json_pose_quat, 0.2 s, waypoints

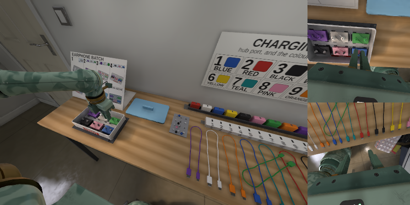R 304 -439 931, 1 0 -100, 0 -100 0, 56. L 413 348 848, 1 -1 -100, -17 -99 1, 8. Base. Camera 196 28 1256, 67 24 -70, 34 -94 0
{"right": {"position": [0.304, -0.439, 0.931], "rotation": [0.000, 1.000, 0.000, 0.006], "gripper": 0.056}, "left": {"position": [0.413, 0.348, 0.848], "rotation": [0.004, 0.996, -0.084, 0.003], "gripper": 0.008}, "base": [0.000, 0.000, 0.000]}

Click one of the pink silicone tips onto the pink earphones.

{"right": {"rotation": [0.001, 1.000, 0.000, 0.006]}, "left": {"position": [0.395, 0.398, 0.847], "rotation": [-0.005, 0.997, -0.081, 0.000], "gripper": 0.006}}
